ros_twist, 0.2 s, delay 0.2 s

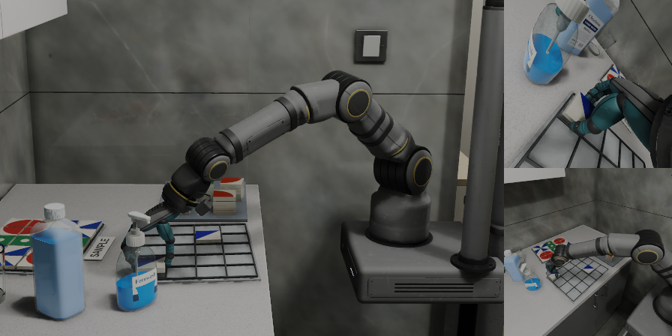R 577 295 941, 0 0 -100, 100 8 0, 46, tips 13 9 105, 18 68 105, 3 68 105. Base. Camera 416 1590 1490, -2 -96 -27, -100 2 1

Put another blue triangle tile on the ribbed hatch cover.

twist: {linear: {x: 0.000, y: -0.002, z: 0.000}, angular: {x: 0.00, y: 0.00, z: 0.00}}
gripper: {position: 0.032}
thumb: {thumb_x: 0.000, thumb_y: 0.000, thumb_z: 0.000}
index: {index_x: 0.000, index_y: 0.000, index_z: 0.000}
middle: {middle_x: 0.000, middle_y: 0.000, middle_z: 0.000}
cmd_vel: {linear: {x: 0.000, y: 0.000}, angular: {z: 0.00}}
